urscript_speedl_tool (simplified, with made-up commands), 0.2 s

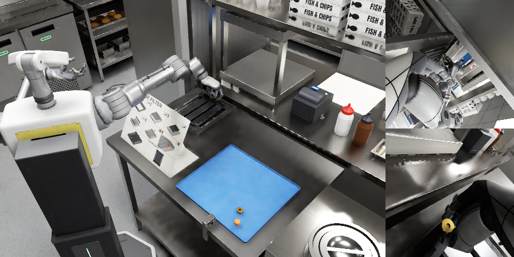R 75 1189 1678, 0 100 0, 92 -1 -38, 20, tips 16 33 134, 26 70 136, 7 69 135, -11 46 60. L -657 903 1641, 77 -62 11, -61 -78 -13, 50, tips 13 -17 134, 26 -84 135, 7 -84 135, -11 -44 71. Base. Camera 2113, -3 65 76, 100 5 0

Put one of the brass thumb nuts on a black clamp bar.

right: speedl(in_tool([-0.003, -0.001, -0.051, -0.01, -0.01, -0.41]), a=5)
right: rq_move(204)
right: set_thumb([0.000, -0.020, 0.000])
right: set_index([0.000, 0.016, 0.000])
right: set_middle([0.000, 0.010, 0.001])
right: set_ring([0.000, 0.000, 0.000])
left: speedl(in_tool([0.000, 0.000, 0.000, 0.00, 0.00, 0.00]), a=5)
left: rq_move(131)
left: set_thumb([0.000, 0.000, 0.000])
left: set_index([0.000, 0.000, 0.000])
left: set_middle([0.000, 0.000, 0.000])
left: set_ring([0.000, 0.000, 0.000])
set_base([0.000, 0.000, 0.00])
